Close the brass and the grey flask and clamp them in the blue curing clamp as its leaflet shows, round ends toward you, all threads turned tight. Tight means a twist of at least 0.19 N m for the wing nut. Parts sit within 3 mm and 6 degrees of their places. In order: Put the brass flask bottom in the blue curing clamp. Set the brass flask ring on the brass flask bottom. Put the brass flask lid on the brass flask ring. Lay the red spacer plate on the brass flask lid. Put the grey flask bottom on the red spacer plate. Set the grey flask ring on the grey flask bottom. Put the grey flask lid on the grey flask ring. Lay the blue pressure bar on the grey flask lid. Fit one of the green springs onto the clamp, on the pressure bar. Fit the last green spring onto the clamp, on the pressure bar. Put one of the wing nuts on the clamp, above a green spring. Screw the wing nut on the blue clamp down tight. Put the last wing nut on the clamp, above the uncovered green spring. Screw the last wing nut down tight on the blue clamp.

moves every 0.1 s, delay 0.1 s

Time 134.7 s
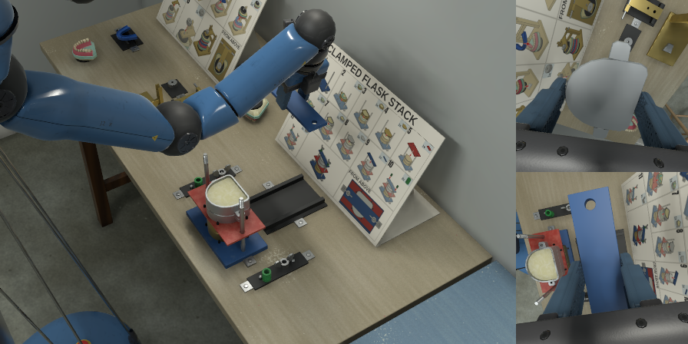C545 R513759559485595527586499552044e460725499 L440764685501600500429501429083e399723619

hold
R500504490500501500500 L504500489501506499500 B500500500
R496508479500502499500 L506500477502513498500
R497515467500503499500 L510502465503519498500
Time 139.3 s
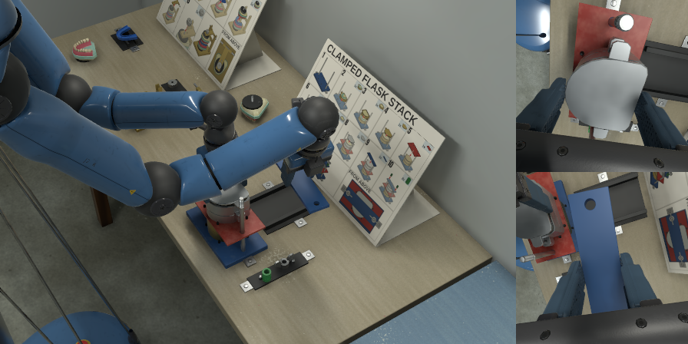C545 R516782525487595529591500542044e451741479 L477803535500600500585500553083e399749551

L500503500
L500502500
L499501500
hold
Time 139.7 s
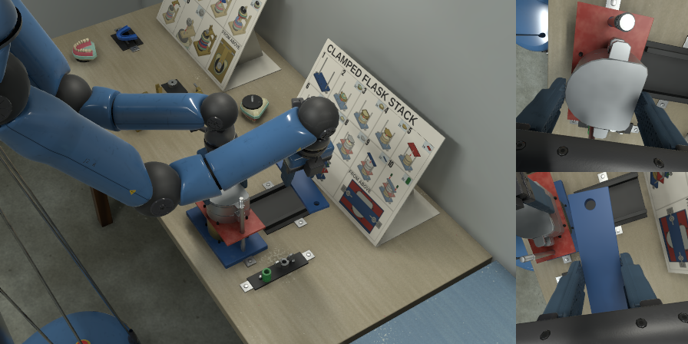C545 R516782525487595529591500542044e451741479 L477804535500600500585500553083e399749551

hold
L499501500500500501511
hold
hold
hold
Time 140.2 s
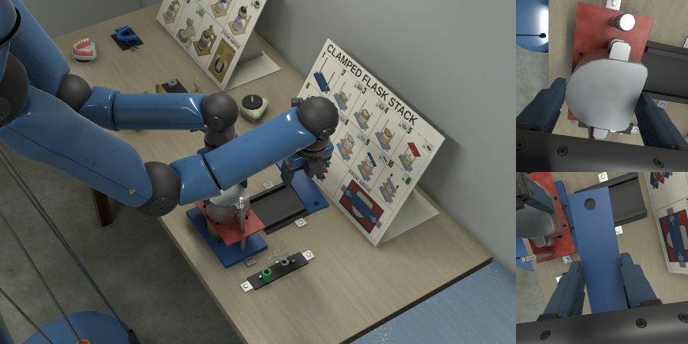C545 R516782525487595529591499542044e451741479 L477804535500600500585500553083e399749551

hold
hold
L499492501499498498500
L499481503499494496500
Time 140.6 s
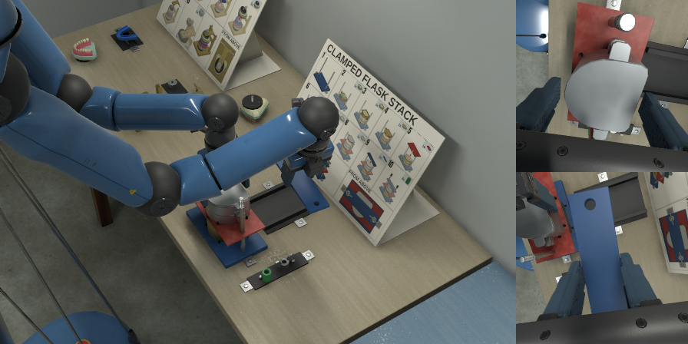C545 R517782525487595529591500542044e451741479 L477803535500600500584500554094e398750551

L499477507498487493500
L499480513496477489500
L497487518494469486500
L497493520492464483500
